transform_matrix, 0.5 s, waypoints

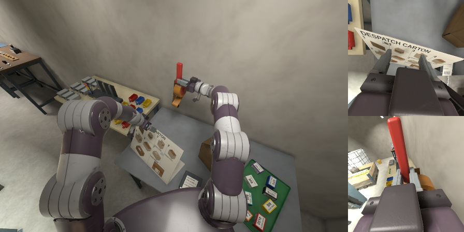R 727 -243 505, 78 62 -2, 62 -78 -4, 22. L 541 5 331, 27 -36 -89, -79 -62 0, 76. Base. Camera 31 -9 956, 66 -18 -73, -26 -97 1
right matrix: 0.043 0.622 0.782 0.727 -0.019 -0.782 0.623 -0.243 0.999 -0.041 -0.022 0.505; gripper: 0.022
left matrix: 0.552 -0.787 0.275 0.541 -0.701 -0.617 -0.358 0.005 0.451 0.005 -0.892 0.331; gripper: 0.076
base: 0.000 0.000 0.000

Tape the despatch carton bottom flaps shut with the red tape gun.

right matrix: 0.033 0.622 0.782 0.718 -0.025 -0.782 0.623 -0.255 0.999 -0.040 -0.011 0.508; gripper: 0.012
left matrix: 0.548 -0.788 0.282 0.533 -0.706 -0.616 -0.350 -0.005 0.449 -0.007 -0.893 0.335
base: -0.070 -0.098 -0.168
